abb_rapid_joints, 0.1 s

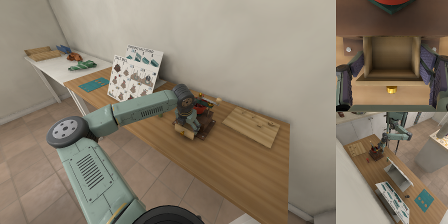R joints -53 95 82 120 92 77 -31, 703 -102 46, 27 -21 -94, -60 -80 0, 89. Torso joints 615. Base. Camera 241 1 534, 76 1 -64, 1 -100 0
MoveAbsJ [-53.4,94.6,82.4,120.4,92.2,77.1,-31.5], vmax, fine, tool0;
g_MoveTo 89.4;
Set_torso [614.7];
Set_base [0.0,0.0,0.0];

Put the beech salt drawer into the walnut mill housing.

MoveAbsJ [-53.0,94.6,82.5,119.9,92.4,76.9,-31.4], vmax, fine, tool0;
g_MoveTo 79.9;
Set_base [0.2,0.0,0.0];
